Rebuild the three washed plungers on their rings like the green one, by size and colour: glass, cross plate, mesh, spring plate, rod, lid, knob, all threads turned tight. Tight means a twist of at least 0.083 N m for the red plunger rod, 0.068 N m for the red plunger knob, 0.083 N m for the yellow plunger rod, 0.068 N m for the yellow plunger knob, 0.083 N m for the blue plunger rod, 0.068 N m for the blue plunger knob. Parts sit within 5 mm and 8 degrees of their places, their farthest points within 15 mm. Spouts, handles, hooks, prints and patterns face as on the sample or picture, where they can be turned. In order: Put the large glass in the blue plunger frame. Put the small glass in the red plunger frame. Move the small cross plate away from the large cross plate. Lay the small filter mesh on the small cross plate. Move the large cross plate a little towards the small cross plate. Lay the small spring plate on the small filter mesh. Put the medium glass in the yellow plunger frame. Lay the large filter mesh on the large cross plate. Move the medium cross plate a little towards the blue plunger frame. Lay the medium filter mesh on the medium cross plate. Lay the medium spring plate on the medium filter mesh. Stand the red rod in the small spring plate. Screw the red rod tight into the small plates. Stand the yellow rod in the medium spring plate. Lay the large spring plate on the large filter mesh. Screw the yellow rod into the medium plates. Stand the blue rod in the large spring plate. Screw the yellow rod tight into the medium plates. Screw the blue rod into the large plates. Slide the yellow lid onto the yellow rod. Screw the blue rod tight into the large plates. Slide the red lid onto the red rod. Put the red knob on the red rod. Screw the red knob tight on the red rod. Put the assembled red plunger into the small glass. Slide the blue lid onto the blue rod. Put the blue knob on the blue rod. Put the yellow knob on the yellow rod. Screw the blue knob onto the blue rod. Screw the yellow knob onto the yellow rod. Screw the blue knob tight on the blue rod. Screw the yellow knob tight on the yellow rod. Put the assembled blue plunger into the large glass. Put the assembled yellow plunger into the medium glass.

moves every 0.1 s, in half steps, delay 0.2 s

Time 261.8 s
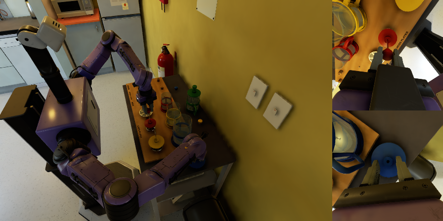C544 R532696367516593532588500453042e465624293 L470666421500600500410500456026e422595488

L500500500500644500500e524564522
L500500500500644500500
L500500500500642500500e523566516
L500500500500642500500
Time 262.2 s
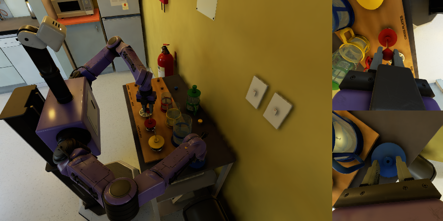C544 R532696367516593532588500453042e465624293 L470666421500600500406500533026e426604492

L500500500500642500500
L500500500500644500500e518562507
L500500500500644500500
L500500500500644500500e517566501
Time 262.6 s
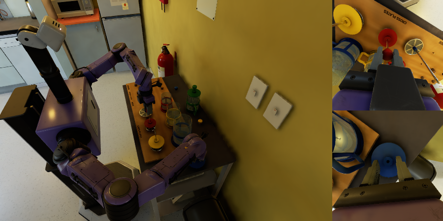C544 R532696367516593532588500453042e465624293 L470666421500600500457499590026e430614494

L500500500500644500500
L500500500500644500500e514570498
L500500500500644500500
L498500499500644500500
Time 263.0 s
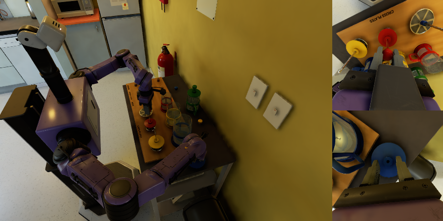C544 R532696367516593532588500453042e465624293 L470666421500600501534500594026e432624494

L498500499500642500500e512560489
L498500499500626500500
L500500500500604500500
L500500500500568500500
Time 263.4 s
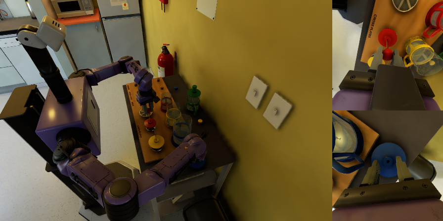C544 R532696367516593532588500453042e465624293 L470666421500600500591500542026e434634493

hold
hold
hold
hold
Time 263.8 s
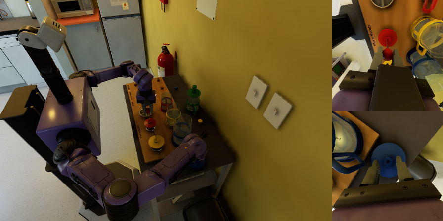C544 R532696367516593532588500453042e465624293 L470666421500600500600500496026e435639492

L500500500500500500510
L500500500500500500509
hold
hold
